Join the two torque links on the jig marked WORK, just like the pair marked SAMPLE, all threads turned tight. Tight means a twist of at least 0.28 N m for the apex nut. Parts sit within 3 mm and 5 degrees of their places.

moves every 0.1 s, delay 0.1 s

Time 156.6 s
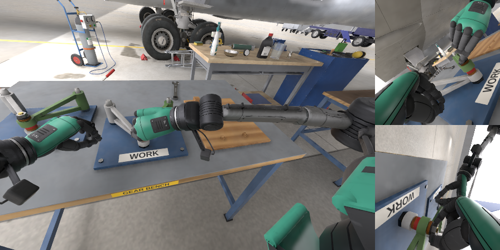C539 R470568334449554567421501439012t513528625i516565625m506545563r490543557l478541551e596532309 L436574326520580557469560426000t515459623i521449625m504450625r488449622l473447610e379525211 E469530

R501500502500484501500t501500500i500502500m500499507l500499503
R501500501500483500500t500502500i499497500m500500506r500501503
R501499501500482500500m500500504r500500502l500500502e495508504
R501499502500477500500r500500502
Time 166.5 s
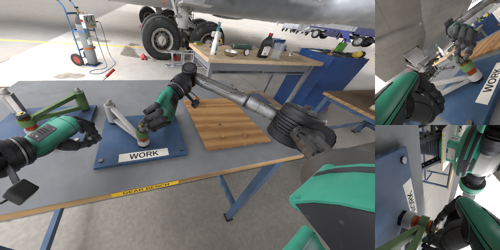C539 R471567335417553479524500403007t515530624i515563626m507543574r490540566l479539559e570546323 L436574326520580557469560426000t515459623i521449625m504450625r488449622l473447610e380525210 E469530

Rt501505499i501495499
Rt502520494i503482493m500500498r500501498l500501498
Rt504533487i506470485m500500497r500500497l501500497
R500500500t503530487i505472486l501501497
R500500500500501500500t502522492i504479491m500500497r500500497l501501497
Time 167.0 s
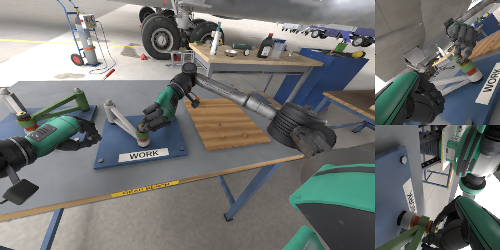C539 R471567335417553479524500403004t515532624i516560625m507544572r490541565l479539558e570546323 L436574326520580557469560426000t515459623i521449625m504450625r488449622l473447610e380525211 E469530

R500500499501505499500t501516495i502485494m500500497r500500497
R501500498501510499500t501519493i502481492m500500497r500500497l500500498
R501500498501512499500t502523491i503477490m500500497r500500497l500500498
R500500498500513500500t503520493i504481493m500500497l500500498
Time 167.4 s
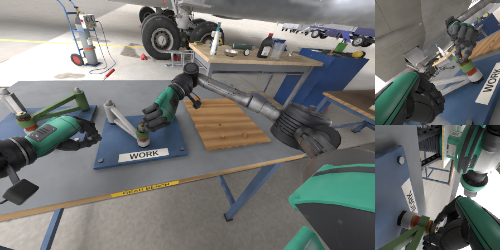C539 R471567335417553486517500401005t515532624i516560625m507544569r490540561l479540555e573546321 L436574326520580557469560426000t515459623i521449625m504450625r488449622l473447610e380525210 E469530

R500500498500513500500t504524491i504478491m500500497r500501497l500501498
R501501498500514500500t503520493i502482493m500500497l500501498
R500501498501514500500t503525491i502479491m500500497r500501498
R500500499501513500500t505529488i504476489m500501498l500501499
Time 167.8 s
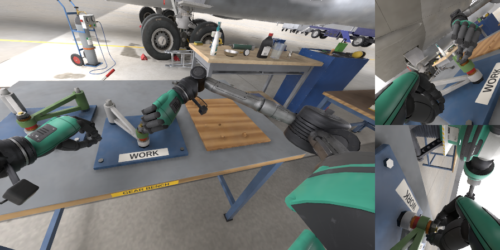C539 R471567334416554501498500400005t514531624i516560625m507544565r490541558l479541552e581545318 L436574326520580557469560426000t515459623i521449625m504450625r488449622l473447610e380525211 E469530

R500500500500510500500t507533485i505474487r499501499
R500500500500507501500t508537483i506471486
Rt508538481i506470485r499501499
Rt509539481i506471485r500501499
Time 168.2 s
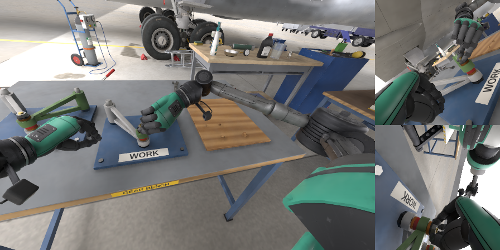C539 R471568334417554513485500401006t513530625i516558624m507545563r490542557l478542551e586544315 L436574326520580557469560426000t515459623i521449625m504450625r488449622l473447610e380525211 E469530

hold
hold
R501499501t505524491i503481492 L500496499
R502499501t501504499i501497499 L499492497
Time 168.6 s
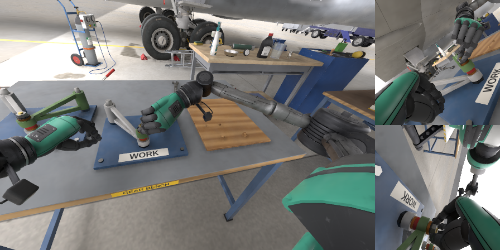C539 R471567334417553514484500401006t513531625i516559624m507545563r490542556l478542551e586544315 L436574326520580557469560426000t515459623i521449625m504450625r488449622l473447610e380525211 E469530

R505496500t500499500i500501500 L498488496
R509492499t500498500i500501500 L498484495
R515486497t500498500i500501500 L498483494
R519482496t500497500i500502500 L499483493
